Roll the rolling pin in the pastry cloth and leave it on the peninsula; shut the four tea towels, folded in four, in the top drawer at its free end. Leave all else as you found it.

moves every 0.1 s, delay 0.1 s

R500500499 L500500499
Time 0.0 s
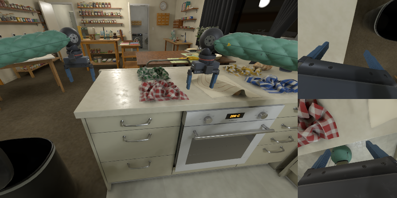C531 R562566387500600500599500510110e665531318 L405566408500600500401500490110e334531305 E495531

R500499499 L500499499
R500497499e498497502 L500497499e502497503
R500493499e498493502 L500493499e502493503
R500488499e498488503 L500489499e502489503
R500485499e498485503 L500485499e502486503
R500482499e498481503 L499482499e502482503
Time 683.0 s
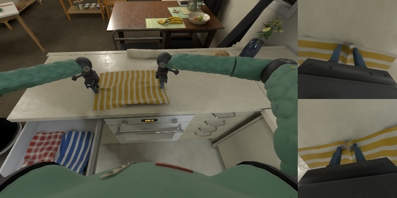C555 R520665395500600500507500400030e633587344 L408665383500600500492500600029e322579295 E500555

hold
R501502498
R501502498501500501492 L501502499500500500493
R501503499
R501503499500500500500
hold
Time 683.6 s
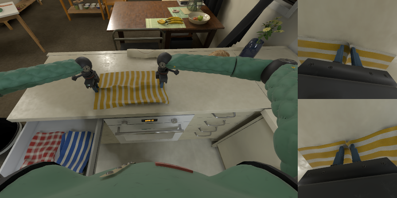C555 R520665394500600501507501400022e633587344 L408665383500600500492500600022e322579295 E500555

R501502499500500500493 L500503499500500500492
hold
R501503499500500500494 L501502498500500500494
hold
R501503499500500500495 L500503498500500500495
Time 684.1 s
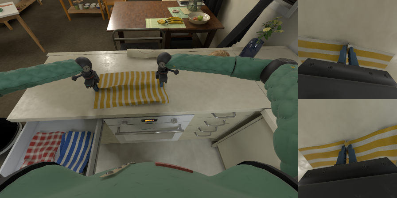C555 R520665394500600500507500400008e633587344 L408665383500600500493500600008e322579295 E500555

hold
hold
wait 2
R502502499500500501490
hold
hold
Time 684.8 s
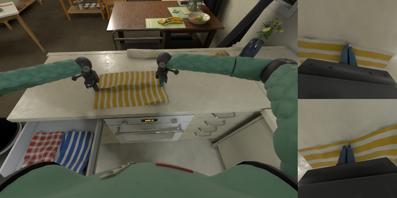C555 R520665395500600500507500400003e633587344 L408665383500600500493500600003e322579295 E500555

hold
L500502499
R501501498 L500501499
R501500498 L501500498
R501499499 L501499498
R501498499
R501497499 L501498499
R501497499 L501497499
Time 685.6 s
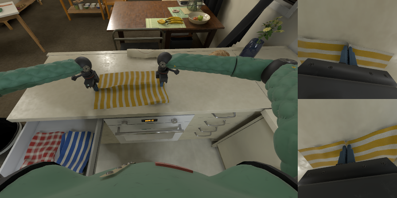C555 R520664394499600500507500400003e634586343 L408664382500600500492500600003e322579294 E500555

R501498499 L501497499
R501498499 L501497499
R500498499 L501497499
hold
R501500499
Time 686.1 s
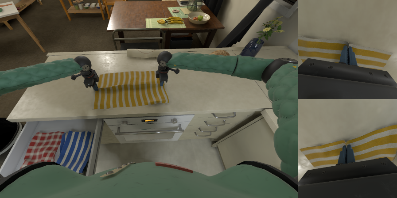C555 R520663394499600500507500400003e634586343 L408663382500600500492500600003e322578294 E500555

hold
hold
R501498499 L501498499
R501486499500499500500 L501486498
R501473499500498500500 L501473497500499500500
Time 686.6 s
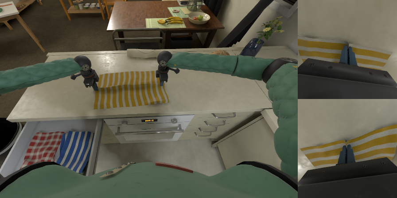C555 R520662394499600500507500400003e634586343 L408662382500600500492500600003e322578294 E500555

R501465499500498500500 L501465496500498500500
R501465498500498499500 L501465495500497501500
R501466499500498499500 L502465495
R501467499500497500500 L502466496500498500500
R501467495 L502467494e497487499
